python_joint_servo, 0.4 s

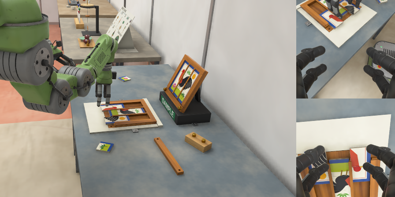R joints -32 36 34 35 54 -133 24, 552 125 880, -6 5 -100, 52 86 1, 70, tips 18 -43 146, 18 43 145, -18 40 146, -18 -40 146. L joints 40 1 86 13 108 -152 52, 494 338 944, 18 -69 -70, -97 -25 1, 70, tips 18 43 145, 18 -43 145, -18 -43 145, -18 42 146. Torso joints 667. Base. Camera -195 -890 1510, 64 63 -44, 72 -69 7
right.servo_j([-0.567, 0.623, 0.588, 0.612, 0.937, -2.329, 0.420])
right.gripper.move(0.070)
right.move_thumb(0.018, -0.043, 0.146)
right.move_index(0.018, 0.043, 0.145)
right.move_middle(-0.018, 0.040, 0.146)
right.move_ring(-0.018, -0.040, 0.146)
left.servo_j([0.702, 0.018, 1.493, 0.219, 1.893, -2.659, 0.908])
left.gripper.move(0.070)
left.move_thumb(0.018, 0.043, 0.145)
left.move_index(0.018, -0.043, 0.145)
left.move_middle(-0.018, -0.043, 0.145)
left.move_ring(-0.018, 0.042, 0.146)
torso.move(0.667)
base.move(0.000, 0.000, 0.000)

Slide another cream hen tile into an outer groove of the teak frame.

right.servo_j([-0.373, 0.142, 1.214, 0.506, 1.422, -2.663, 0.717])
right.gripper.move(0.071)
right.move_middle(-0.018, 0.042, 0.146)
right.move_ring(-0.018, -0.042, 0.145)
left.servo_j([0.703, 0.021, 1.488, 0.220, 1.891, -2.657, 0.906])
left.move_thumb(0.018, 0.043, 0.146)
